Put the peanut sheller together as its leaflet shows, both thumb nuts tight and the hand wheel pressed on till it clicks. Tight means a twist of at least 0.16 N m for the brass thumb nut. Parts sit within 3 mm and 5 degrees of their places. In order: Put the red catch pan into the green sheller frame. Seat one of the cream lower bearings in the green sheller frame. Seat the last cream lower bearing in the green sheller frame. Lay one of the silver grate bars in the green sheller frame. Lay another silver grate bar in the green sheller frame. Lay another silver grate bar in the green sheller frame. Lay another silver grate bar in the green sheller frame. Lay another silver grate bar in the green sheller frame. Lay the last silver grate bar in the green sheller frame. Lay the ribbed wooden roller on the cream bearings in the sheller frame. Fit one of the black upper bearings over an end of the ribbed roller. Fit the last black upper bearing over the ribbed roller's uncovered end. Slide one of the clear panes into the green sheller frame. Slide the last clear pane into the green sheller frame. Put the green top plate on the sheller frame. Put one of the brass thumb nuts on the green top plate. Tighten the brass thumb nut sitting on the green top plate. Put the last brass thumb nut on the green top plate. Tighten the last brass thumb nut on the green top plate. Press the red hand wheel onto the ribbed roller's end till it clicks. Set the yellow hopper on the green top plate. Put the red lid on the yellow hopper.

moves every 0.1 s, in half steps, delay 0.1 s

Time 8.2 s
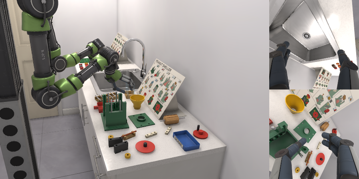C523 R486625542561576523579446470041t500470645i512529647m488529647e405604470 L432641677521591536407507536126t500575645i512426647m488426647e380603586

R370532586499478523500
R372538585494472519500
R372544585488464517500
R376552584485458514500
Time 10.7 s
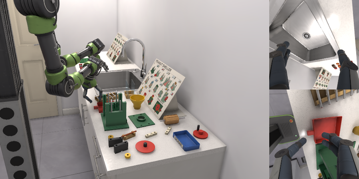C523 R440661574526596508592473528042t500470645i512529647m488529647e415602493 L432641677521591536407507536126t500575645i512426647m488426647e380603586

R504570501
R501556498
R499534498
hold
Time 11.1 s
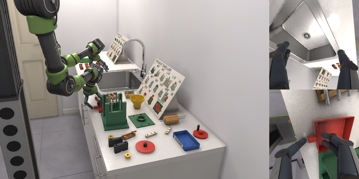C523 R441671575526596507592473527042t500470645i512529647m488529647e415602494 L432641677521591536407507536126t500575645i512426647m488426647e380603586

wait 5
R499500496
hold
hold
R499500498500502500500t500505500i500495500m500495500
hold
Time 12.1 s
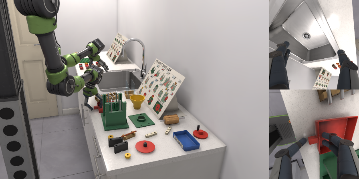C523 R441672575526596508592473527040t500471645i512528647m488528647e415602494 L432641677521591536407507536126t500575645i512426647m488426647e380603586

Rt500505500i500495500m500495500
R499498498t500505500i500495500m500495500
Rt500505500i500495500m500495500
Rt500505500i500495500m500495500
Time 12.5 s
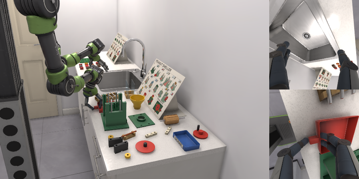C523 R441672575526596507593473526028t500477646i512522647m488522647e415602494 L432641677521591536407507536126t500575645i512426647m488426647e380603586

Rt500504499i500497499m500497499
Rt500514494i500489496m500489496
Rt500523489i500482493m500482493
R497496497t500525488i500480492m500480492
R487482494i500480492m500479492
R470468489i500479492
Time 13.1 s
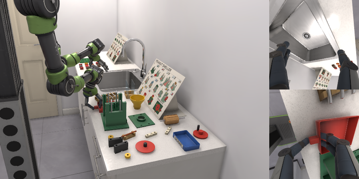C523 R441672575526596507593473526024t500480644i512521646m488521646e415602493 L432641677521591536407507536126t500575645i512426647m488426647e380603586

R433464480
R398470465
R371478449500502500500
R366486432
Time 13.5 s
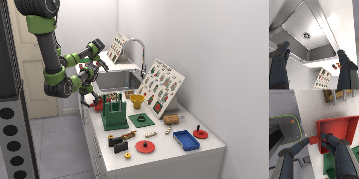C523 R429667571526596507593473526024t500480644i512521646m488521646e411603486 L432641677521591536407507536126t500575645i512426647m488426647e380603586

R384492408
R413496386500502500500
R463500366
R509504359
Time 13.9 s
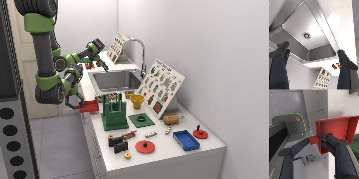C523 R411665556527596507593472525024t500480644i512521646m488521646e408604468 L431641677521591536407507536126t500575645i512426647m488426647e380603586

R549508365
R568510379500502500500
R571514404500502500500
R560514433
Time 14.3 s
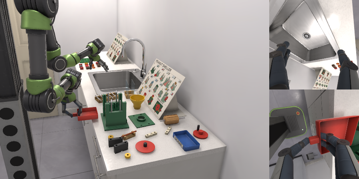C523 R419667535526596507593473524024t500480644i512521646m488521646e403601450 L432640677521591536407507536126t500575645i512426647m488426647e380603586

R539510462
R520506483
hold
hold
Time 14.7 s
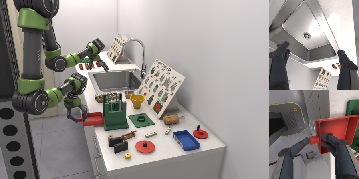C523 R425668528526596507593473524024t500480644i512521646m488521646e400600448 L432640677521591536407507536126t500575645i512426647m488426647e380603586

hold
hold
R500498500499502502500
R503496503499502504500
R507496504
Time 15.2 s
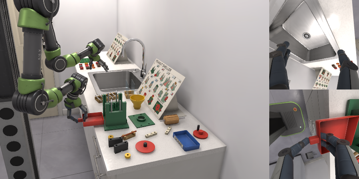C523 R426668528526596506593474524024t500480644i512521646m488521646e400600448 L432640677521591536407507536126t500575645i512426647m488426647e380603586

R511498503
R516498503
R518498503
R520498504
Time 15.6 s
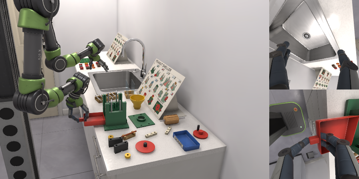C523 R428668529524597506594475523024t500479644i512520646m488521646e399601450 L432641677521591536407507536126t500575645i512426647m488426647e380603586

R521498506
Rt500525490i500483494m500482493
R514498508
R512498508t500527489i500486494
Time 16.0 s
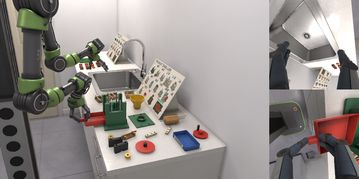C523 R429668529524597505594476524024t500476645i512516645m488518646e399601452 L431640676521591536407507536126t500575645i512426647m488426647e380603586

hold
hold
R498498506
R489498503
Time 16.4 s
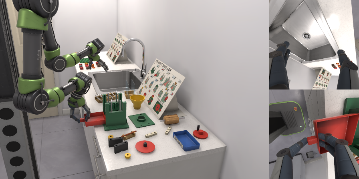C523 R429668529523597505594476524024t500476645i512516645m488517646e399601452 L431640676521591536407507536126t500575645i512426647m488426647e380603586

R479498500
R475498494
hold
R485498493
